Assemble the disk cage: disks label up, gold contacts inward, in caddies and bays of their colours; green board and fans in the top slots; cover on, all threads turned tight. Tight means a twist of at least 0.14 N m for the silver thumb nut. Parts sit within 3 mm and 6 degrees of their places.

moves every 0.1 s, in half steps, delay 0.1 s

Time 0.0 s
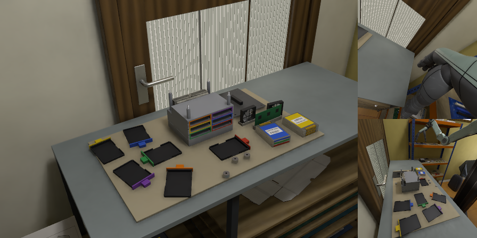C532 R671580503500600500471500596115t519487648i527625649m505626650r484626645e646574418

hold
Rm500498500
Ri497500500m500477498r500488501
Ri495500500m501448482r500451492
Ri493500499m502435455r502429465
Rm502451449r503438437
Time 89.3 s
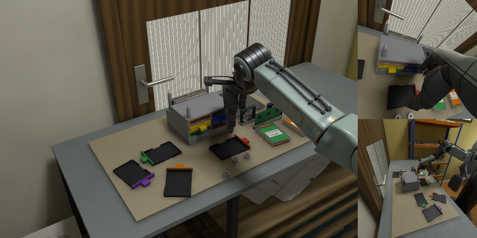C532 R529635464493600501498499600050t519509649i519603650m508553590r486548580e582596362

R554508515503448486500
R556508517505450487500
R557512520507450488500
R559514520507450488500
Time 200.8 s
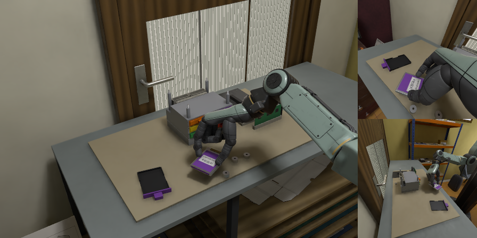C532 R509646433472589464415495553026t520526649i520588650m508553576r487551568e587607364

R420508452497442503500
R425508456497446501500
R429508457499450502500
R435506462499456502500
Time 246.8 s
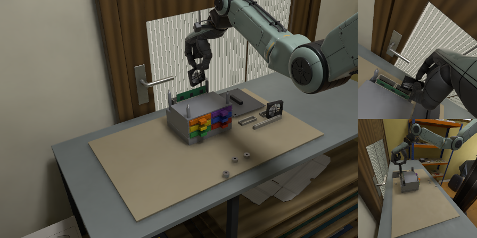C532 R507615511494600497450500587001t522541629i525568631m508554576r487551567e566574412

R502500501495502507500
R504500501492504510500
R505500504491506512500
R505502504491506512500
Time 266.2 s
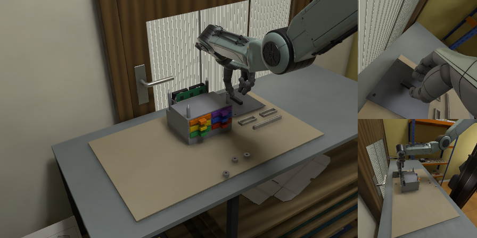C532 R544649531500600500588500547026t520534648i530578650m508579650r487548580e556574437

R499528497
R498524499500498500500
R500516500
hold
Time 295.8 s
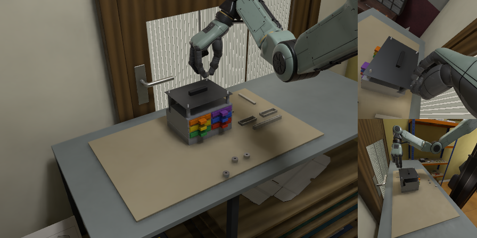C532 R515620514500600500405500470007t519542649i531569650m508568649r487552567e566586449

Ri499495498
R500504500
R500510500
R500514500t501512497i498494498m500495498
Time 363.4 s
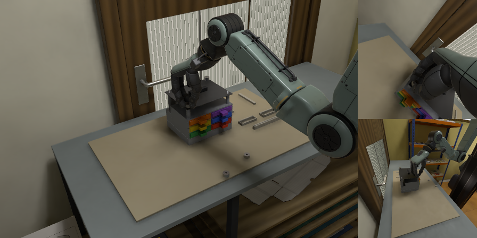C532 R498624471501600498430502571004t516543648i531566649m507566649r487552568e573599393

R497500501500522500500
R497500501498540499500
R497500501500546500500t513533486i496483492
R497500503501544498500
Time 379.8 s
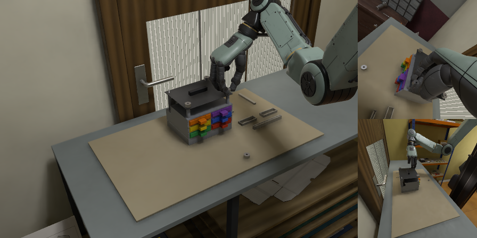C532 R530623489500600500406500467007t519543648i531569649m508569650r487551568e576588424

R501500498500510500500
R498500499500512500500t501512496
R498500499500522500500
R498500499501536498500i499496499
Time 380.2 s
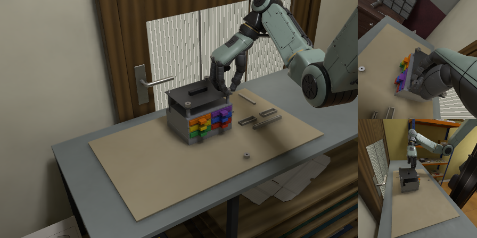C532 R530623489500600500404500473007t518542648i531569649m508570650r487551568e577589422

R498500499501550498500
R498500499500562500500t502513496
R498500499500568500500
R498498499501568498500
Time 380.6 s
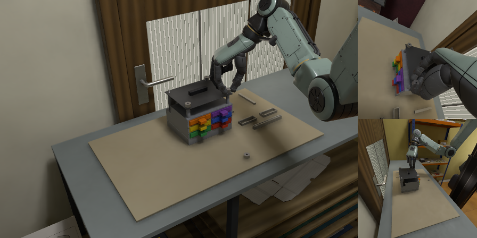C532 R530623489501600500400501509008t518542648i531569650m508570650r487551568e579594413

R497498501501568498500
R497498501501570498500
R497498501501570498500t502512496
R499498502500566500500
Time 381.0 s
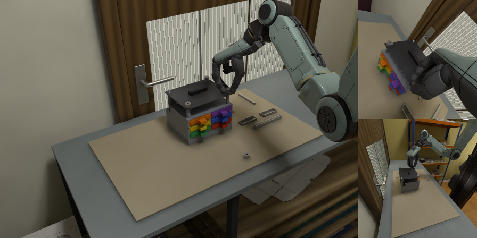C532 R530623489502600498418502558008t519542648i531569650m508570650r487551568e580598401

R499496502500554500500
R499496502501538498500
R499498502501520498500
hold
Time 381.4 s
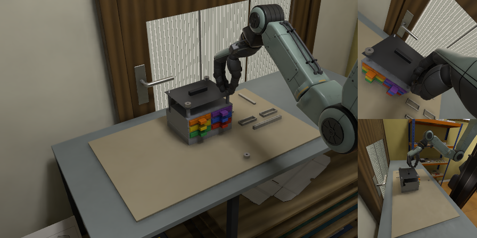C532 R530623489501600497448503585008t519542648i531569650m508569650r487551568e580600395

hold
R501498503t501510498i499497499m500497499
R503500503t500503499i500499499m500499499
R509500505500496500500t500499500i500501500m500501500
R513500509500494500500
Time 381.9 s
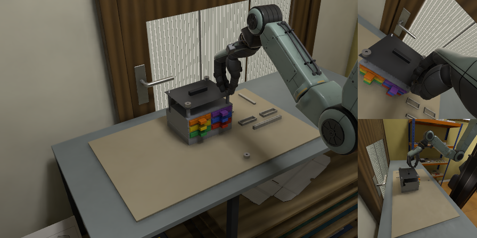C532 R530623489501600498451503587009t519541649i531569650m508569650r487551568e579600395

R517500513500492500500i500501500m500501500
R518500514500490500500t500500499m500502500
R506502511500490500500t500498500i499500499m500503500
R489500506500490500500t500498500i499500499
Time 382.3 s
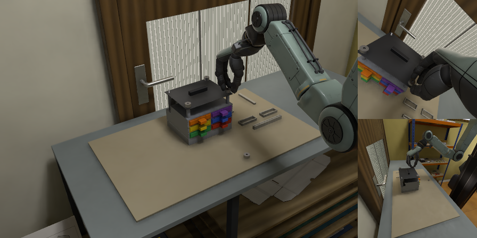C532 R532623492501600498446502584012t519540648i532573650m508571650r487551568e580599396

R475500497501492498500m500502500r500500501
R471500491501492498500i500502500r500498505
R470500484500490500500m500501500
R469502480499490502500t505505499
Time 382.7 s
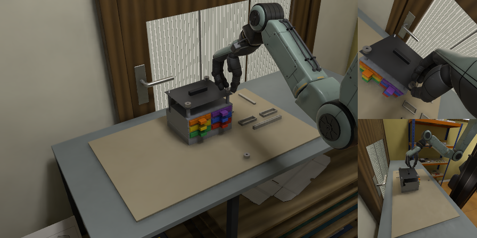C532 R529623492502600498440502580020t515534649i531573649m508573650r487551569e579599398

R478502472499492502500t507508499
R494502470500492500500t505509499
R511500476498490499500t501503500r500500502
R524498492498490499500t499499500r500499504
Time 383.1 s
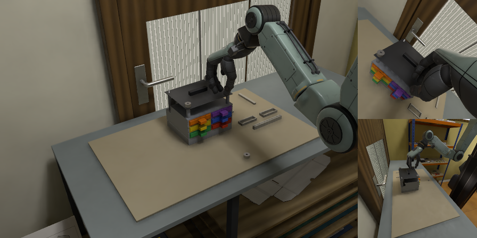C532 R525623486502600498435502576015t521539648i531574649m508574650r487549573e579600395

R534500511500492500500r500499505
R537502525500492500500
R540502530498492499500m499493498r500500502
R537502531498492499500i500500501m499492498
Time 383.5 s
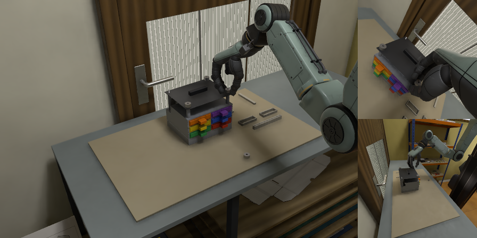C532 R531623487502600499430502571019t520539648i531574649m509580651r487548577e581599396

R521502529500492500500m499497499
R498502523500492500500i498492499m500501500
R477498508501492498500i498493498
R470500495501492498500i499498499r500500501
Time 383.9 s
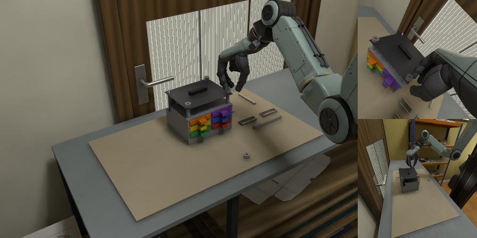C532 R534623493501600498425502566016t520538648i531575651m508573649r487548578e581598402

R469500486500492500500i500501500
R472500483500492500500r500500501
R476498478500490500500
R478500474499490502500
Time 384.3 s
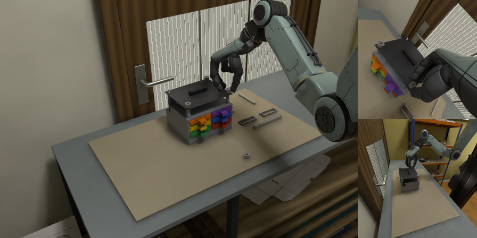C532 R528623491503600498421503561021t516534649i530574650m508574650r487548579e579598402

R486500469499492502500t506507500
R500500468500492500500t504508499
R516500480500492500500t501503500
R528498500499492502500t499500500
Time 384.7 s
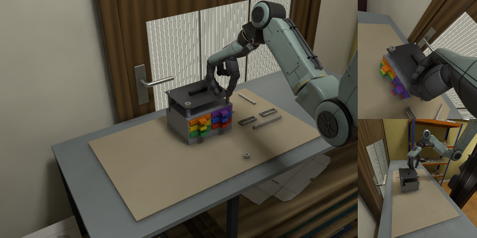C532 R526623485503600499417503556016t521539649i531574650m508574650r487548579e579599399

R531500519500490500500r500500501
R529502535500490500500t499498500
R531502542498492499500m499493498
R525502540498492499500m499492498
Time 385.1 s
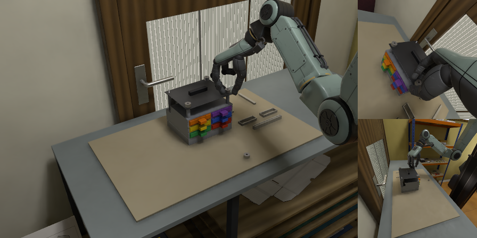C532 R531623488502600499413502549019t520539649i531574650m509580651r487548580e581598402

R511502532501492498500m500497500
R492502521501492498500i499492498m500500501
R476498501500492500500i499493498m500501500
R471498487500492500500i500498500m500501500
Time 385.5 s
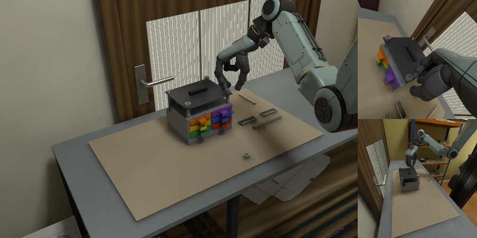C532 R533623494502600499410503544017t520538649i531575650m508573650r487548580e580596409

R474500479500492500500i500501500
R480500475500492500500
R483500472500492500500t502503500
R484500468500492500500t504505500
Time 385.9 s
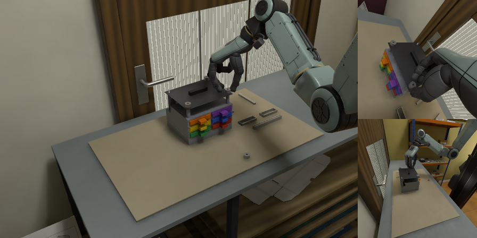C532 R528623491503600499408503538021t516534649i531573650m508574650r487548580e579596408

R493500467499490502500t505508499
R507500471499490502500t504508499
R522500487500492500500t501502499
R529500507500492500500t499499500
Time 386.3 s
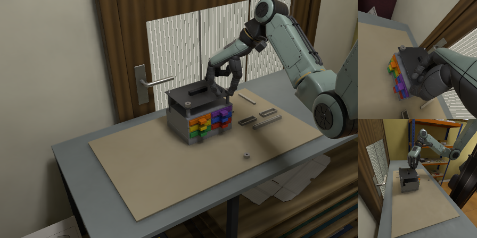C532 R527623484502600499405503531015t520539649i531574649m508574650r487548580e579597404

R524500526500492500500
R519502540498492499500
R518502548498492499500
R516500547500492500500m499493497
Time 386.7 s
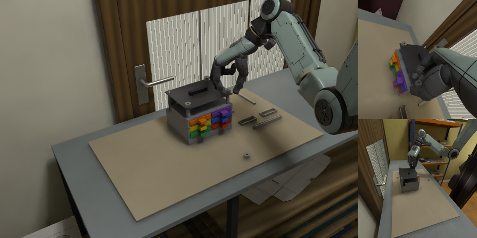C532 R531623488502600499403502525019t520539649i531574649m509580652r487548580e580596408

R502500533501492498500
R487500517501492498500i498493499m500499500
R478500496500492500500i499494499m500501501
R476500480500492500500i500498500
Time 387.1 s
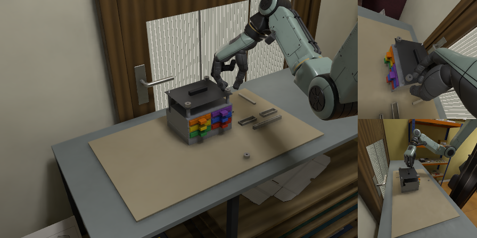C532 R532623495503600499402503518016t519539649i531575650m508573649r487548580e579593416

R478500472500492500500i501500500
R486498471502492501500
R491500469500490500500i500501500
R494500466500490500500t505505499
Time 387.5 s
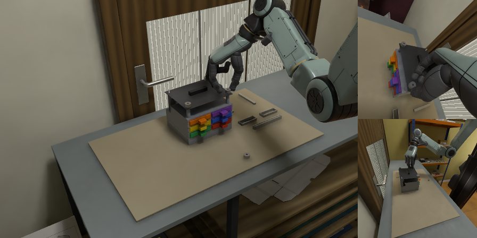C532 R528623490503600500401503512020t515534649i531573650m508574650r487548580e578594414

R502500467500490500500t506507499
R515500473500492500500t505508499
R524500492498492499500t501502500
R527500513497492501500t499499500
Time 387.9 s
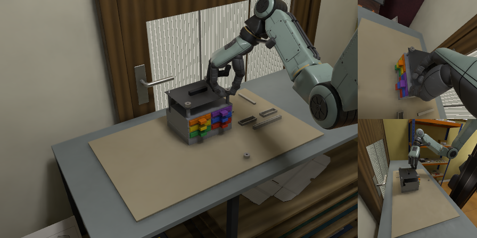C532 R528623484503600501400503505016t520539649i531574650m508574650r487548580e579595410

R517500532499492502500
R509502544500492500500
R504502551501492498500m499493498
R501500548501492498500m499492497
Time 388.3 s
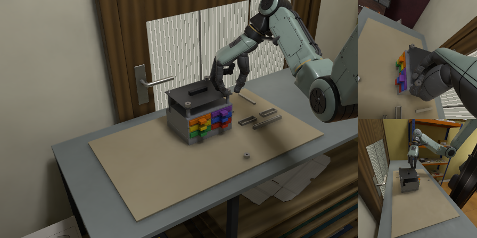C532 R532623489502600500400502498019t520538649i531574650m509580652r487548580e579593415

R493500534501492498500m500498499
R483500515500492500500i498493498
R486500503i499494498
Ri500498500m500501500
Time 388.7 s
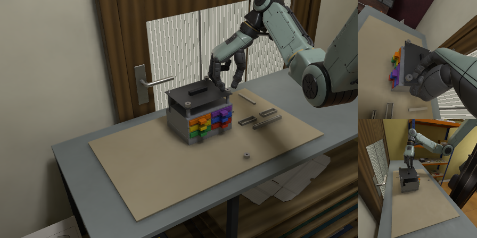C532 R530623495503600500400503492017t520538648i531575650m508573649r487548580e577589423

Ri500500501
Ri500501501
R499500497i500501500
R494500489
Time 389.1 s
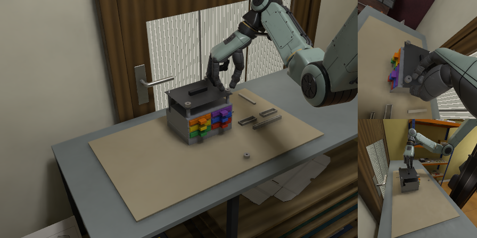C532 R529623495503600500400503491016t520538649i531573650m508574649r487548580e577589423

R488500476
R491500469
R495500468
R496500466
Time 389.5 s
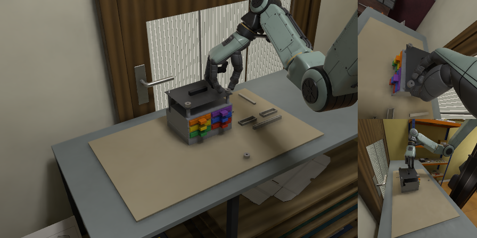C532 R528623491503600500400503491019t517536649i531574650m508574649r487548580e577591420

R498500465t505505499
R508500469t506508499
R519500477t504507499
R524500499t500502500
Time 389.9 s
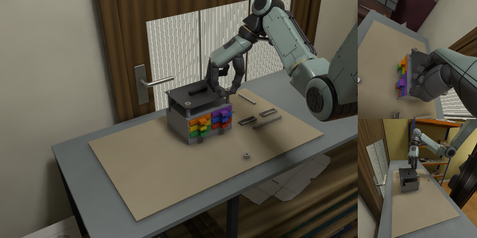C532 R528623484503600500400503491017t520537648i531574650m508574649r487548580e578593414

R521502517t499499500
R511500532
R502500544m500498500
R501502552t499499500m499494499
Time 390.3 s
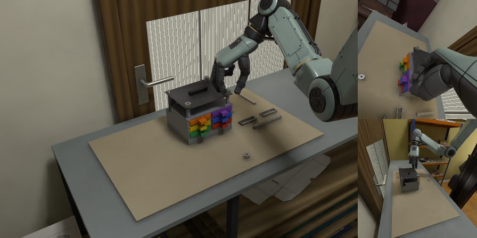C532 R532623486502600500400502491019t520539648i531574650m509580651r487548580e579593415

R501502548m499493498
R494500532m500497499
R485500511i498492499m501500500
R482500491m500501500
